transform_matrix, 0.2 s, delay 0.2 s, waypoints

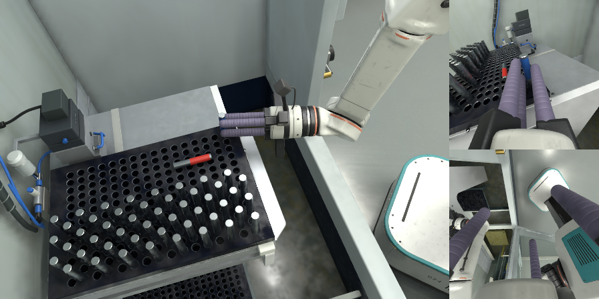R 431 64 291, 0 0 -100, 0 -100 0, 116. L 688 511 61, 87 50 1, 50 -87 0, 22. Camera 413 882 660, 34 -44 -83, -86 -50 -9
right matrix: 1.000 0.001 -0.003 0.431 0.001 -1.000 -0.002 0.064 -0.003 0.002 -1.000 0.291; gripper: 0.116
left matrix: -0.007 0.501 0.865 0.688 -0.001 -0.865 0.501 0.511 1.000 0.003 0.006 0.061; gripper: 0.022

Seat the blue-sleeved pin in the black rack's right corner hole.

right matrix: 1.000 0.001 -0.001 0.430 0.001 -1.000 -0.001 0.064 -0.001 0.001 -1.000 0.291
left matrix: -0.001 0.502 0.865 0.688 0.004 -0.865 0.502 0.512 1.000 0.004 -0.002 0.061; gripper: 0.040
